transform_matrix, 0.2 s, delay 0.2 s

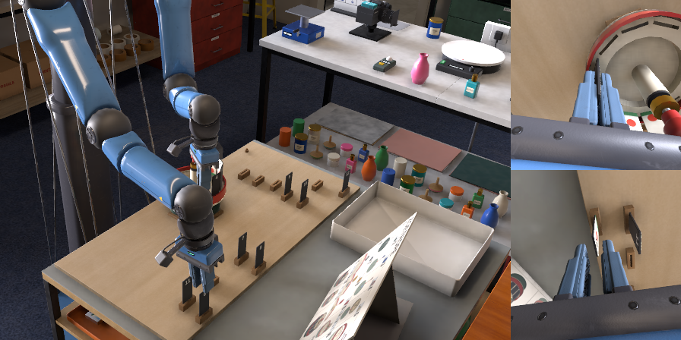R 664 -312 121, 4 10 -99, -100 0 -4, 18. L 428 -36 136, 0 0 -100, -87 50 0, 6. Base. Camera 1314 -1081 1066, -48 69 -54, 80 60 6
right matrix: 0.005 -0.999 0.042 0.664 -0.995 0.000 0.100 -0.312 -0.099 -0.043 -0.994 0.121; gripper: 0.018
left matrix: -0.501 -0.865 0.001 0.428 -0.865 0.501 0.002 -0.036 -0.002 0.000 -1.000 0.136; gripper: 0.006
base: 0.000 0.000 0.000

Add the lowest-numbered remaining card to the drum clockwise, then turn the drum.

left matrix: -0.501 -0.865 0.001 0.428 -0.865 0.501 0.002 -0.035 -0.002 0.000 -1.000 0.125; gripper: 0.000
